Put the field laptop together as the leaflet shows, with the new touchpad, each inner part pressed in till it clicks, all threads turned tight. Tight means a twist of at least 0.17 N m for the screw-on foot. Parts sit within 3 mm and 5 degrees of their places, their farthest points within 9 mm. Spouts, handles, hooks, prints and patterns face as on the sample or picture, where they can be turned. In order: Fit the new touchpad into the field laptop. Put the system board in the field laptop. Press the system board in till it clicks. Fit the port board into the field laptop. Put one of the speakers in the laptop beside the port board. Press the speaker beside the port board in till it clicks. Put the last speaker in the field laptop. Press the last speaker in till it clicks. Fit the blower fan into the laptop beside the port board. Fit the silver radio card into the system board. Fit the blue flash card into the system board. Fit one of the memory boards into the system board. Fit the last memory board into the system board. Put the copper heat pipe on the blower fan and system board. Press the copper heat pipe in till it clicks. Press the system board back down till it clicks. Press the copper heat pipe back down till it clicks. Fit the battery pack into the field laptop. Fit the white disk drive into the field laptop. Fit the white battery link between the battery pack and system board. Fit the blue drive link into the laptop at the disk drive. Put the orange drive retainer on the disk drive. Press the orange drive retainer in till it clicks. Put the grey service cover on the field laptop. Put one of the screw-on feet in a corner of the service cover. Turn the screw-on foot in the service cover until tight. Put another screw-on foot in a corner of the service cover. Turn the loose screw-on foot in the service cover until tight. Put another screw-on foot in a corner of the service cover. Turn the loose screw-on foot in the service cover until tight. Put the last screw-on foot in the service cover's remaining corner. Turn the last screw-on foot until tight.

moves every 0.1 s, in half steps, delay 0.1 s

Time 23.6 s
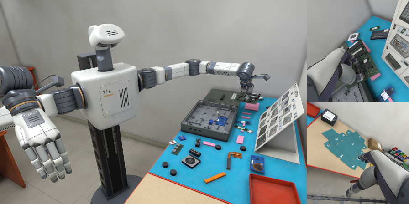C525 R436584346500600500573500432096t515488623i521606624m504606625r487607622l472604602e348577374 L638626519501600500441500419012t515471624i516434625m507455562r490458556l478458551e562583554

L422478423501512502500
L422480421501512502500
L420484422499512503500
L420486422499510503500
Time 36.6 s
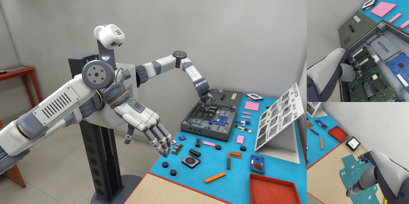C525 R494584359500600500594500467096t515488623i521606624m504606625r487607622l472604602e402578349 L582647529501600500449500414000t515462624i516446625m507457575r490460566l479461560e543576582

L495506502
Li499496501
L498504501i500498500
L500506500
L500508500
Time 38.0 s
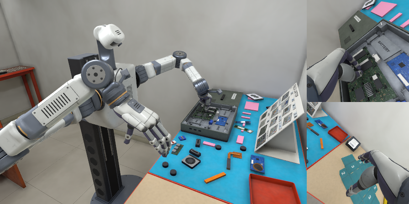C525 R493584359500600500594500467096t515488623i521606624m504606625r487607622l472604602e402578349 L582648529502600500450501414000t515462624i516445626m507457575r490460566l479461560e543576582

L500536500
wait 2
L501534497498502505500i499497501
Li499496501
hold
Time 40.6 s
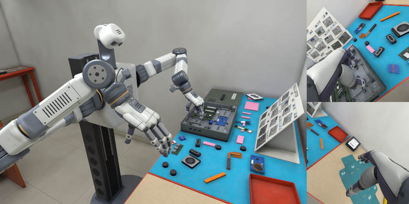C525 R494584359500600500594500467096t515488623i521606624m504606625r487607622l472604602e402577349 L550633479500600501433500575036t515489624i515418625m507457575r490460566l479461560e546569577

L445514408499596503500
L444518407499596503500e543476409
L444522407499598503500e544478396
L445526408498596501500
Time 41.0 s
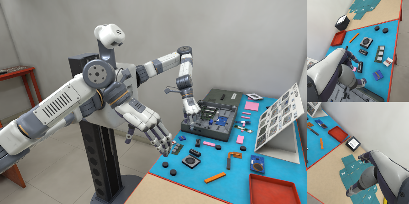C525 R494584359500600500594500467096t515488623i521606624m504606625r487607622l472604602e402577349 L540636464500600501483499599036t515489624i515418625m507457575r490460566l479461560e552566566

L451528417496586502500
L460530433497568503500
L472524456499546503500
L487514480498524501500
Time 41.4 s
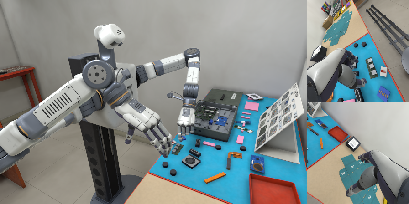C525 R494584358500600500594500467096t515488623i521606624m504606625r487607622l472604602e402577349 L530641448500600501540499592036t515489624i515418625m507457575r490460566l479461560e559568545

L496504495
hold
hold
L495512502
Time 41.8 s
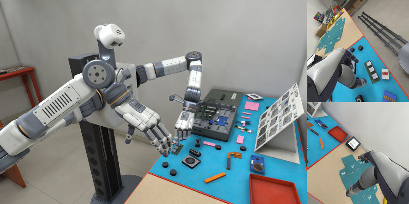C525 R494584359500600500594500467096t515488623i521606624m504606625r487607622l472604602e402577349 L529642445500600500549500587036t515489624i515418625m507457575r490460566l479461560e560571542

L489526505e500504491
L482542508500502500500e502508490
L480548509
L484544507
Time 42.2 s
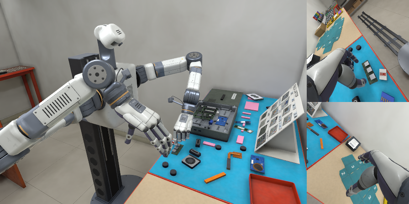C525 R494584359500600500594500467096t515488623i521606624m504606625r487607622l472604602e402577349 L526648446500600500550500587036t515489624i515418625m507457575r490460566l479461560e561573540

L493532503
L498520501
L500514500
hold
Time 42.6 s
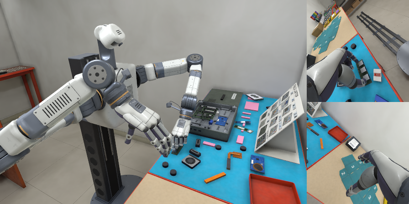C525 R494584359500600500594500467096t515488623i521606624m504606625r487607622l472604602e402577349 L525654447500600500550500587036t515489624i515418625m507457575r490460566l479461560e561575539

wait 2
Lt500495500i500505500
Lt500491500
Lt500496500i500505500
Lt500496500i500505500
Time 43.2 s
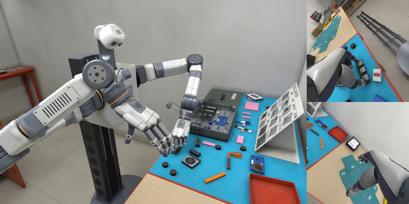C525 R494584359500600500594500467096t515488623i521606624m504606625r487607622l472604602e402577349 L525654447500600500550500587034t515487625i515420625m507457575r490460566l479461560e561575539

Lt500496500i500505500
Li500505500
Li500505500
Lt500495500i500501500
hold
Lt500499500
Lt500495499i501506499m500500499r500500499l500500499
Lt501490499i502511499m500500497r500500497l500500497
Lt501487498i502513498l501500497
Lm500500497r500500497
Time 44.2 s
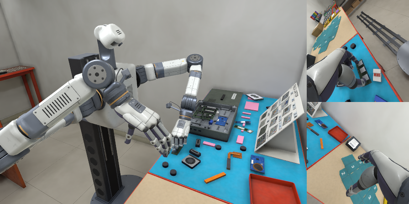C525 R494584359500600500594500467096t515488623i521606624m504606625r487607622l472604602e402577349 L525654447500600500550500587032t515486624i515423625m507457573r490460564l478461558e561575539

Lm500500497r500500497l501499498
Lm500500497l501500498
Lm500500497r500500497l500500498
Lm500500497r500500497l500500498
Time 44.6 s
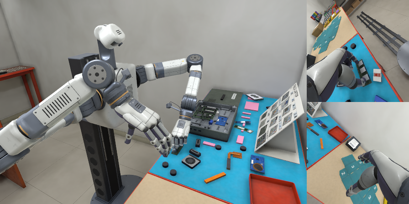C525 R494584359500600500594500467096t515488623i521606624m504606625r487607622l472604602e402577349 L525654447500600500550501587032t515486624i515423625m507457569r490460561l479460555e561575539

hold
Lm500500497r500499497l500499498
hold
Lm500500497l500499498
hold
Lm500499498r500499499l500499499
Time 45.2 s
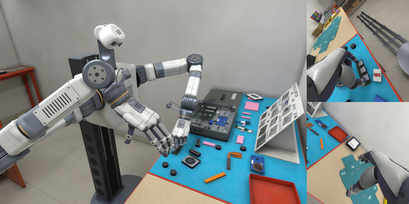C525 R494584359500600500594500467096t515488623i521606624m504606625r487607622l472604602e402577349 L525654447500600499550501587032t515486624i515423625m507457564r490459557l478459552e561575539

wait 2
L501498502m500499500r499498499
L501488502
L504458505502498499500
L508430509500490500500e490458526
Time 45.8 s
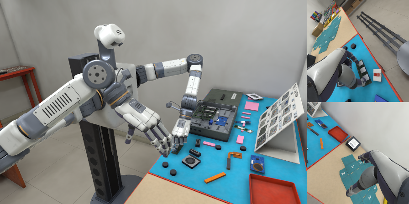C525 R494584359500600500594500467096t515488623i521606624m504606625r487607622l472604602e402577349 L525653447500600500550500587032t515486624i515423625m507455563r490457556l478458551e561575539

L524408529500466500500
L540406550500442500500
L556418569500422500500
L561436576500414500500
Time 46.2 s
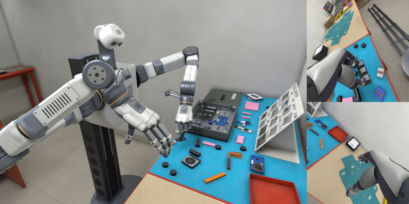C525 R494584358500600500594500467096t515488623i521606624m504606625r487607622l472604602e402577349 L530636453500600500526500597033t515486624i516423625m507455563r490457556l478458551e557565550

L565456579500410500500
L566472576502408499500e458502588
L566490576503408501500e464510572
L567504578503408501500
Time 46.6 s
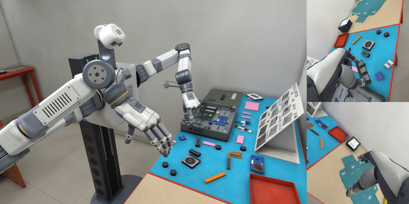C525 R494584359500600500594500467096t515488623i521606624m504606625r487607622l472604602e402577349 L544628470500600500460500592033t515486624i516423625m507455563r490457556l478458551e546562574

L565524579502410499500
L563542575502414499500
L550554559502430499500
L532554538502454499500e507532501
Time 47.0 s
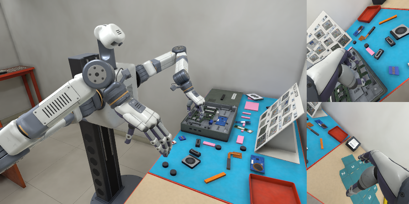C525 R494584359500600500594500467096t515488623i521606624m504606625r487607622l472604602e402577349 L556634484500600499418500557033t515486624i516423625m507455563r490457556l478458551e543568581

L515538520e507524495
L506520508502492499500e504514498
Le502504495
hold
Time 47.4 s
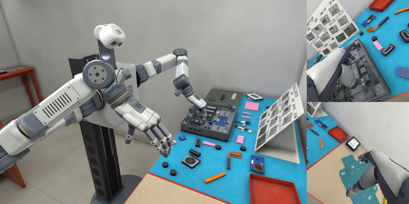C525 R494584359500600500594500467096t515488623i521606624m504606625r487607622l472604602e402577349 L558639487500600500412500548033t515486624i516423625m507455563r490457556l478458551e544572580

hold
L502506499
L504514498503498501500
L504530498
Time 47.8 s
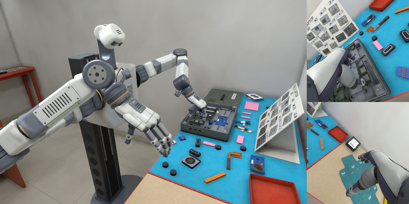C525 R494584359500600500594500467096t515488623i521606624m504606625r487607622l472604602e402577349 L558639487500600500412500548033t515486624i516423625m507455563r490457556l478458551e544572580

L504540498
L502536499
L500524500
L500514500
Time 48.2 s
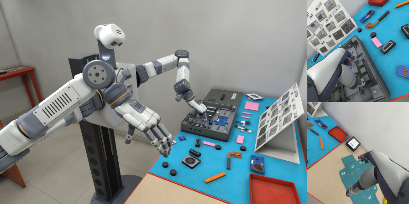C525 R494584359500600500594500467096t515488623i521606624m504606625r487607622l472604602e402577349 L558646486500600501412499547033t515486624i516423625m507455563r490457556l478458551e546574578

L500510500
hold
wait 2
L498510501
L498516501
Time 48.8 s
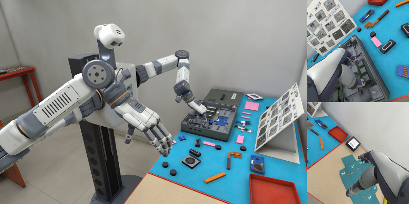C525 R494584359500600500594500467096t515488623i521606624m504606625r487607622l472604602e402577349 L558647486500600501412500548033t515487624i515423625m507455563r490457556l478458551e546574578

L498520501
L499524503
L499528503e503518501
L499532503e503526501
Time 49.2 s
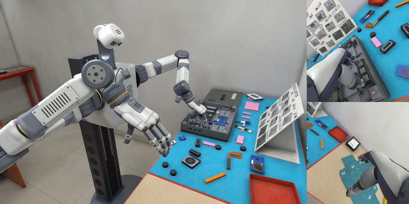C525 R493584359500600500594500467096t515488623i521606624m504606625r487607622l472604602e402577349 L558647486501600500412501548033t514487624i515424625m507455563r490457556l478458551e547575577

Le503524501
L500532504
hold
hold
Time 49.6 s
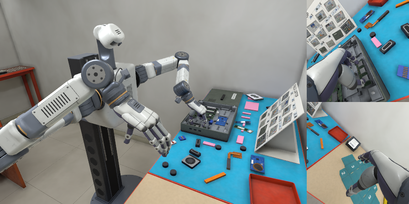C525 R493584359500600500594500467096t515488623i521606624m504606625r487607622l472604602e402577349 L558647486502600500412501548033t513488624i515424625m507455563r490457556l478458551e547577578

L500526504t502489500i501509500r500500501
L500518504t503493500i501503500m500501505r500501502l501501503
L500508504t502499501i500497501m500502508r500502505l501502507
L499496503t502501501i500494501m500501507r500502508l500502505
L499472503i500494501m499500506
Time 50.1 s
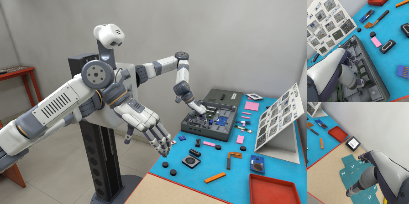C525 R494584359500600500594500467096t515488623i521606624m504606625r487607622l472604602e402577349 L558647486501600500412501548032t513487624i515423625m507456567r490458558l479459554e546577578

L500452500t502502500i500494500m500500504r500501505l500500502e492478508
L500444500t500501500i500498500m500500503r500500502e491474508
L498454501
L500474500i500501500r500500501l501500501
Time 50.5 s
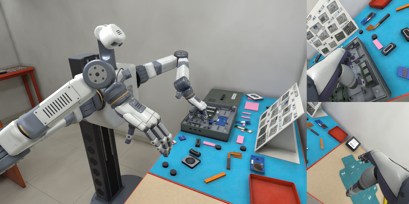C525 R494584359500600500594500467096t515488623i521606624m504606625r487607622l472604602e402578349 L558640486500600501412500547037t515488624i515417626m506457574r490460565l478460558e545574580

hold
hold
Ll500501501
hold
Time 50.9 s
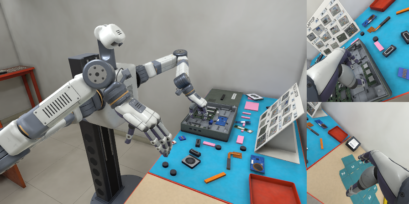C525 R494584359500600500594500467096t515488623i521606624m504606625r487607622l472604602e402577349 L558637486500600501412499547037t515489625i515418626m506456574r490460566l479461559e544573580

L499498494498508501500t500496500i500505500
L499496483498522501500
L498496466500544500500t500496500i500505500
L495498450500564500500t500496500i500503500
L497502438500578500500t500499500i500503500e514490481
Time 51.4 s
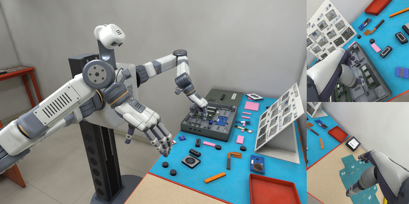C525 R494584359500600500594500467096t515488623i521606624m504606625r487607622l472604602e402577349 L558636482500600501423499563030t515485625i515423626m506456574r490460566l478461560e545573579

L497504434498584501500t501494499i501507499m500500499r500500498l501499499e518484472
L497506434498586501500t500498500i500503500m499500500r500500499l501500500e525482456
L495510434498586501500i500499500e530486448
L496512432497586499500m500500501r500500501
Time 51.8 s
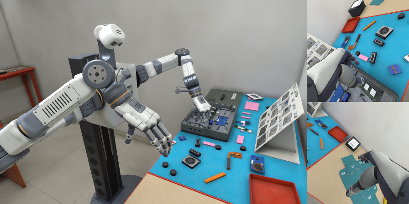C525 R494584359500600500594500467096t515488623i521606624m504606625r487607622l472604602e402577349 L557637471500600501460499592024t515481624i516428625m506456574r490460565l479461559e548570574

L496516432497586499500
L497516438497578499500
L497518453498562501500
L496514471498542501500
